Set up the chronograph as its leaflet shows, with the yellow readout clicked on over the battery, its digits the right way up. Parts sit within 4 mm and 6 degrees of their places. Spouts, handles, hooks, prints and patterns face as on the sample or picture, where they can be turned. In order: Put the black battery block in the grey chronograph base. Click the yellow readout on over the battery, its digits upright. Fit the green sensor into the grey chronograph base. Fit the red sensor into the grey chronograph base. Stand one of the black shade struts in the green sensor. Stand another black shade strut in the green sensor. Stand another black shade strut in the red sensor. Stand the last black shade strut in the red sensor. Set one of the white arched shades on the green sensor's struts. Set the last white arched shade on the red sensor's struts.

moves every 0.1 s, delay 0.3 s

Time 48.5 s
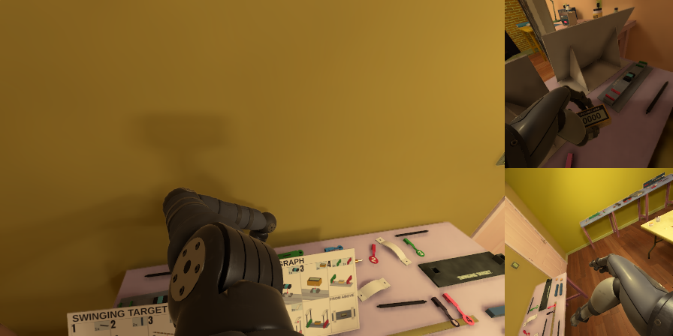C531 R624556175523550583595508469096t515488623i521606624m504606625r487607622l472604602e552598117 L477676364455588514530500595032t515477624i524429625m506429625r490458556l478458551e454591355 E577532

B500500571
B500500570
B500500566
B500500558
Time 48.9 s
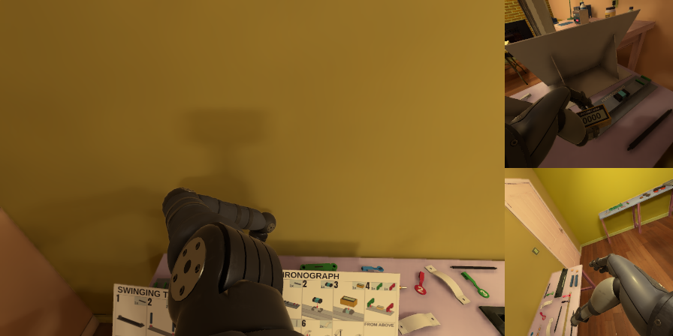C531 R624555175523550583595508469096t515488623i521606624m504606625r487607622l472604602e551598116 L477676364455588514530500596032t515477624i524429625m506429625r490458556l478458551e455591355 E577532

B500500548
B500500535
R500500498 L501499499 B500500522
hold
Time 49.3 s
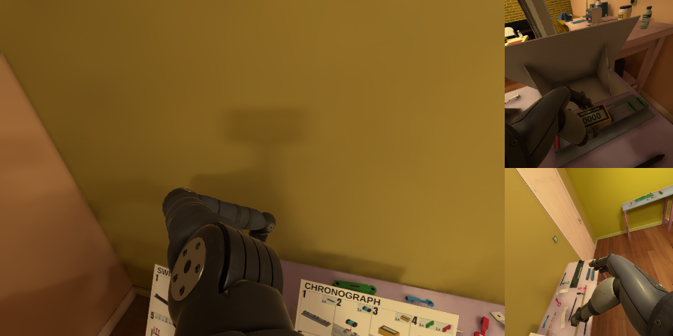C531 R624555175523551583595508469096t515488623i521606624m504606625r487607622l472604602e552598117 L477676364455588514530500596032t515477624i524429625m506429625r490458556l478458551e454591355 E577532

R499500497
R499500498 L501499500
hold
L500500500
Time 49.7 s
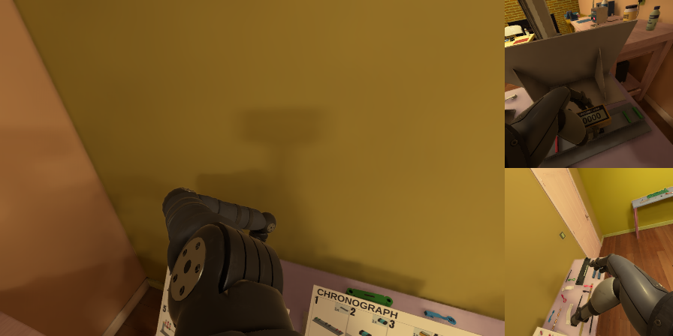C531 R624555175523551583595508469096t515488623i521606624m504606625r487607622l472604602e554598118 L477676364456588514530500596032t515477624i524429625m506429625r490458556l478458551e452591354 E577532

hold
hold
hold
L500507499501500500500
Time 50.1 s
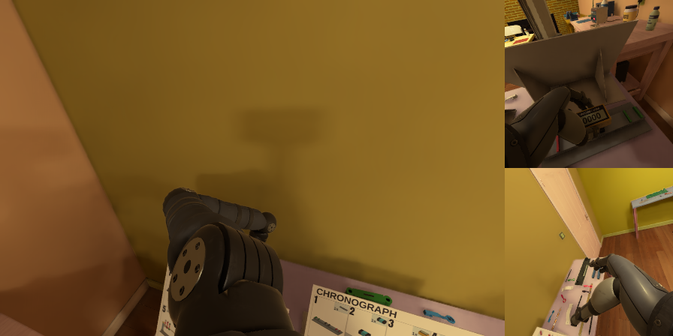C531 R624555174523550583595508469096t515488623i521606624m504606625r487607622l472604602e554598118 L477676364455588514530500595032t515477624i524429625m506429625r490458556l478458551e452591354 E577532

L500514499
L500517500
L500515500500500501500
L500510500
L500504500
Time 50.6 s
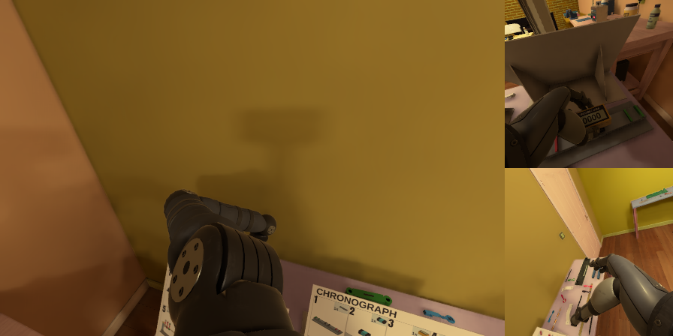C531 R624555174523550583595508469096t515488623i521606624m504606625r487607622l472604602e554598118 L477679364455588515530499595032t515477624i524429625m506429625r490458556l478458551e453593354 E577532

L500501500
hold
hold
L500505500
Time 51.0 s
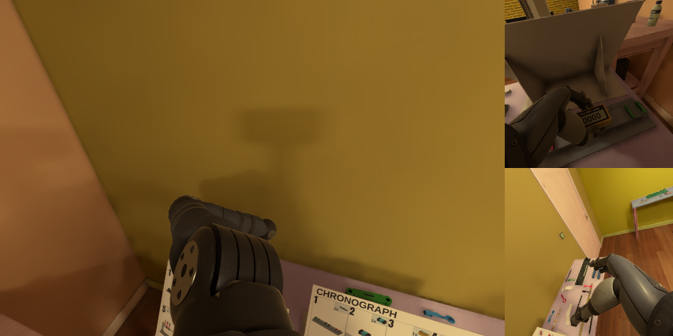C531 R624555174523550583595508469096t515488623i521606624m504606625r487607622l472604602e554598118 L477684364454588515530500596032t515477624i524429625m506429625r490458556l478458551e455596353 E577532

L500510500
L500510500500500499500
L500508500
L500508500
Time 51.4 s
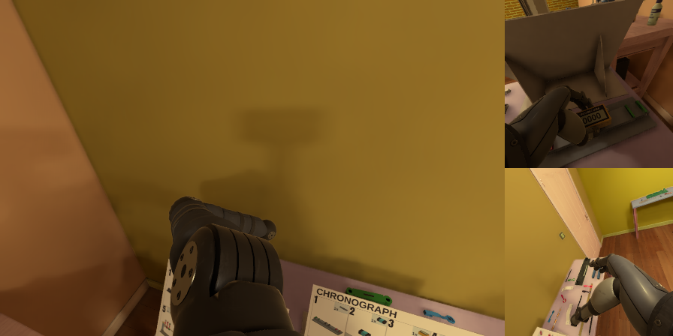C531 R624555174523550583595508469096t515488623i521606624m504606625r487607622l472604602e554598118 L477685364454588514530500596032t515477624i524429625m506429625r490458556l478458551e455597353 E577532

L500508500
L500508499
L500510499
L500513498
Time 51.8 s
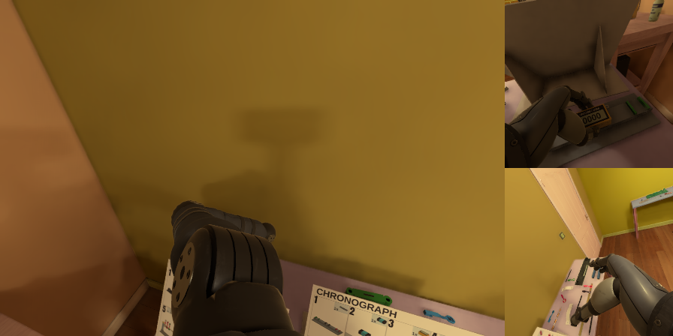C531 R624555174523550583595508469096t515488623i521606624m504606625r487607622l472604602e554598118 L477690364455588514530499596032t516477624i524429625m506429625r490458556l478458551e457600352 E577532

L499517498
L499521498499499499500
L499522497
L499518498
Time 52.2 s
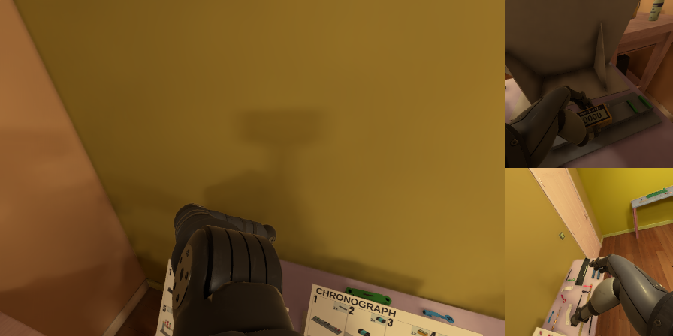C531 R624556175523550583595508469096t515488623i521606624m504606625r487607622l472604602e554599119 L478691365454588515530499595032t518478624i525430625m507430624r490458556l478458551e458602353 E577532

L500502504499500500500
hold
L500505503
hold
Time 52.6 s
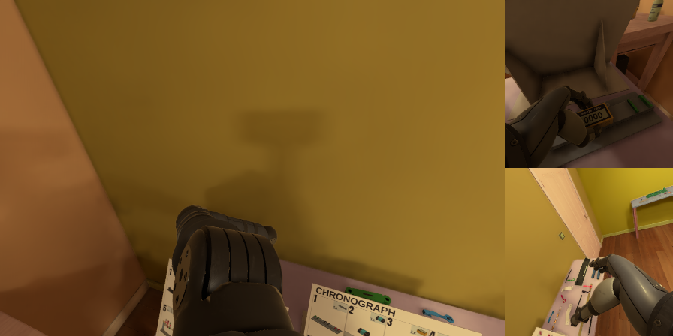C531 R624556175523550583595508469096t515488623i521606624m504606625r487607622l472604602e554599120 L478692365454587516531499595032t520478624i525431625m507431624r490458556l478458551e459603353 E577532

hold
hold
L500504502
R500500503 L500503501
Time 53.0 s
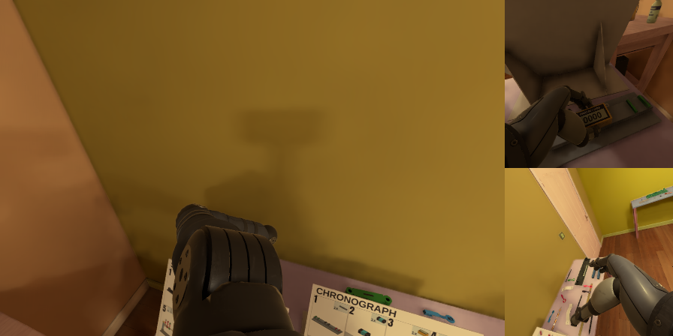C531 R624555175523550583595508469096t515488623i521606624m504606625r487607622l472604602e554598119 L478691365453587515531500595032t518477624i524430625m507430624r490458556l478458551e459602352 E577532

L500502501
L500501501
hold
L500500500
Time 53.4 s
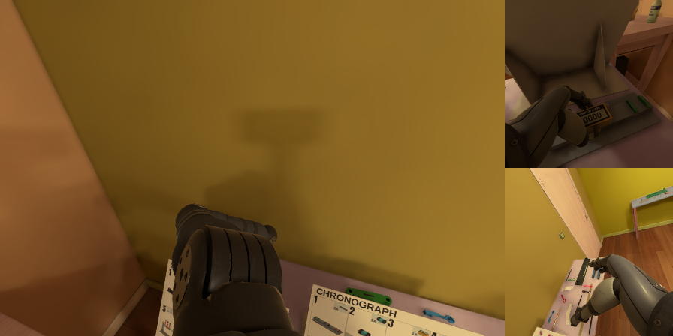C531 R624555175523550583595508469096t515488623i521606624m504606625r487607622l472604602e554598118 L478691364453587515531500595032t518477624i524430625m506430624r490458556l478458551e459602352 E577532

L500498500
L500497501
hold
L500497500
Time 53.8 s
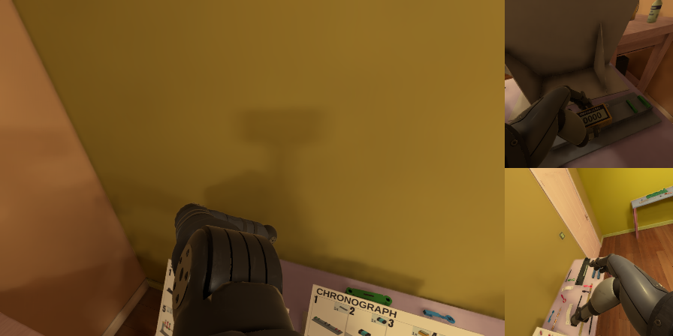C531 R624555175523550583595508469096t515488623i521606624m504606625r487607622l472604602e554598118 L478691364454587515531500595032t517477624i524430625m506430625r490458556l478458551e458602352 E577532

hold
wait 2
L501499500t502473492i498514496m500513495
L501501500t501492499i500504499m500504499
Lt500501500i500499500m500499500
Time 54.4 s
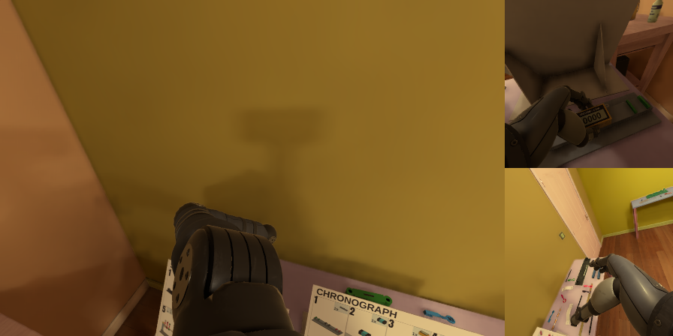C531 R624555174523551583595508469096t515488623i521606624m504606625r487607622l472604602e554598118 L477690363454587515530500595033t516477624i524430625m506430625r490458556l478458551e458601351 E577532

Lt500502500i500498500m500498500
Lt500503500i500497500m500497500
Lt500505500i500496500m500496500
Lt499507500i500493500m500493500r500502503l500501501
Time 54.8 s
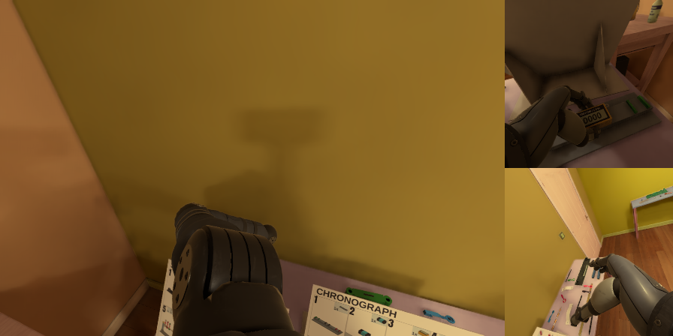C531 R624555175523550583595508469096t515488623i521606624m504606625r487607622l472604602e554598118 L478691364453587515530500595036t517479624i524428625m506428625r490458556l478458551e458601352 E577532

Lt499505500i500496500m500495500r500502506l501502505
Lt499502500r500501505l500501504
Lr500500503l501502504
Lr500500502l501502503
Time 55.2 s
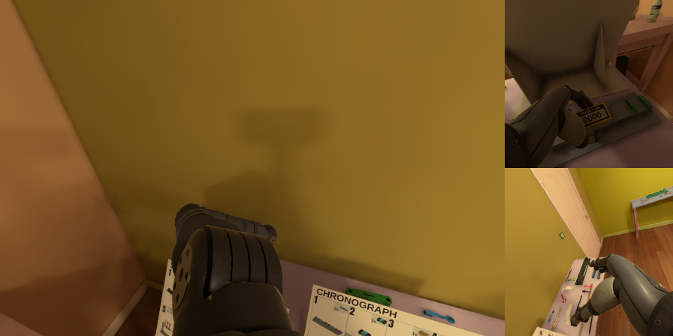C531 R624555174523550583595508469096t515488623i521606624m504606625r487607622l472604602e554598118 L478691364454587515530500595048t516485624i524422625m506422625r490459557l478459552e458601352 E577532

Lr500500502l501501503
Lr500500502
Lr500500502e503492506
Lr500500502l500500501e508484513
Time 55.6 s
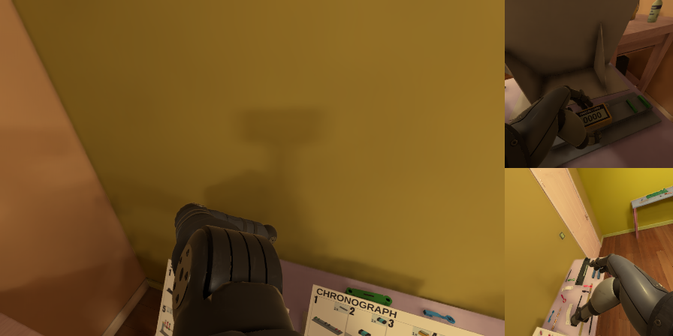C531 R624555174523550583595508469096t515488623i521606624m504606625r487607622l472604602e554598118 L478691364454587515530500595050t516486624i524421625m506421625r490460562l479462557e458601352 E577532

Lr500500502e511481516
Le512482515
L500500500l500499501e512483513
Le512485511
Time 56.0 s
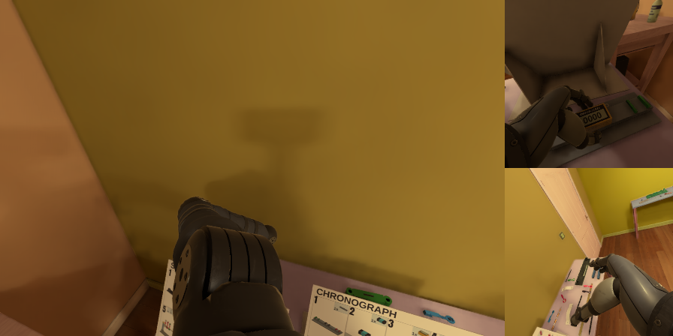C531 R624556174523550583595508469096t515488623i521606624m504606625r487607622l472604602e554599118 L478691364453587515530500595050t516486624i524421625m506421625r490460565l479462559e460598354 E577532

Le512487510
Le512488509
Le512489508
hold
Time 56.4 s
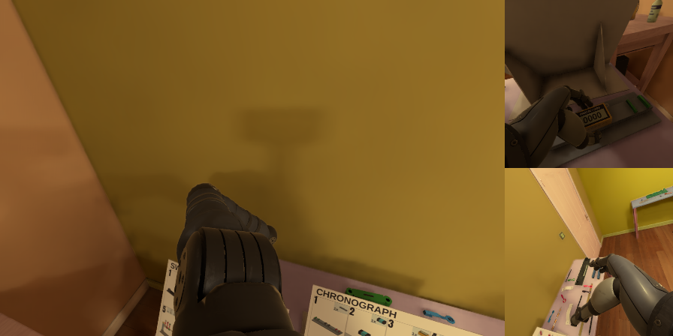C531 R624556174523550583595508469096t515488623i521606624m504606625r487607622l472604602e554599118 L478691364453587515530500595050t516486624i524421625m506421625r490460566l478461560e465591360 E577532

hold
hold
hold
L504489499502499501500t499495500i500505500m500505500
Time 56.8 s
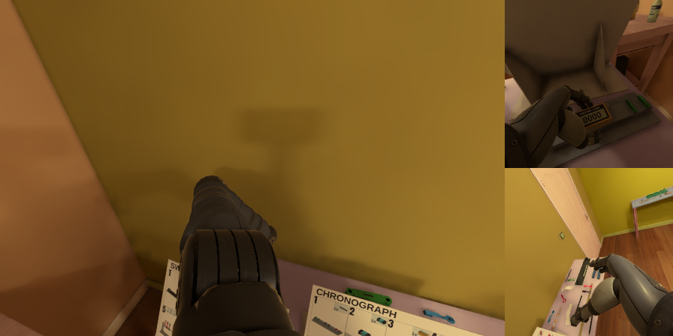C531 R624556175523550583595508469096t515488623i521606624m504606625r487607622l472604602e554599118 L478691364454587515530500595050t516486624i524421625m506421625r490460566l478461560e470587363 E577532

L509477498505497502500
L517471498510494504500t500499500i500501500m500501500
L523471496513491505500t501491499i499504499m500503499r500500499l501500499
L526472496515490504500t500498500i500501500m500501500r501500500l501500500
L525475497516490504500t500493499i500504499m500504499r500500499l500500499
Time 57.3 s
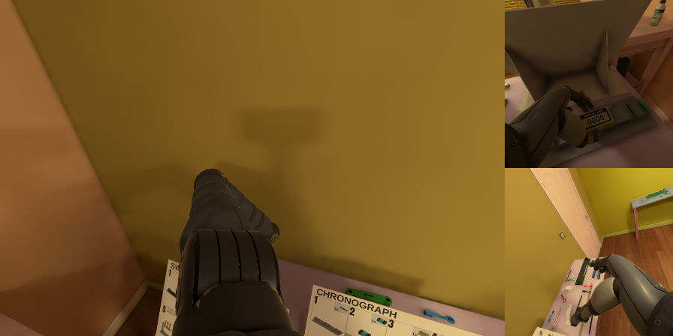C531 R624556174523550583595508469096t515488623i521606624m504606625r487607622l472604602e554599118 L480684363451585518527495596042t515482624i524425625m506425625r490460566l478461560e470582365 E577532

L525478497515489503500t499502501i500499501m500500501r500500501l500501500
L524480497515488502500
L524481498515488501500l500500501
L523483497515488500500
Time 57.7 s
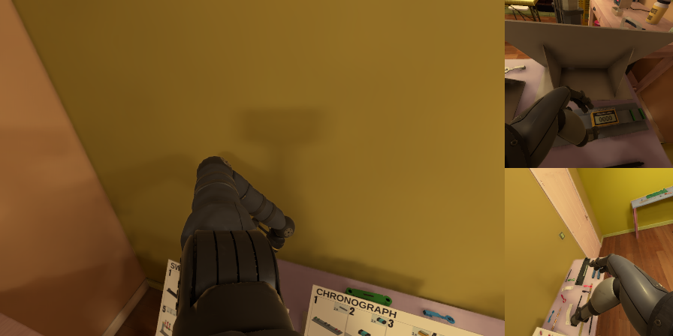C531 R624556175523550583595508469096t515488623i521606624m504606625r487607622l472604602e554599118 L491672362442576529514474596035t515477624i524428625m506427624r490460565l479461559e473574368 E577532

L523484497514488499500
L522484498514487498500
L521485498514487497500
L521486498513487496500
